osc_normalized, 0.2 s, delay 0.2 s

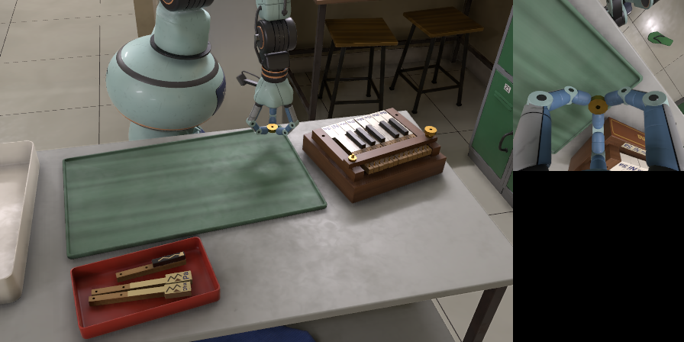R 201 -279 44, 0 0 -100, 87 49 0, 23, tips 0 -21 132, 16 9 132, -17 9 133. Base. Camera 192 -1398 818, -2 78 -63, 100 4 1

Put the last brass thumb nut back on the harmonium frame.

[0.090, -0.085, 0.088, 0.000, 0.000, 0.220, 0.90, 0.000, 0.000, 0.000, 0.000, 0.000, 0.000, 0.000, 0.000, 0.000, 0.000, 0.000, 0.000]
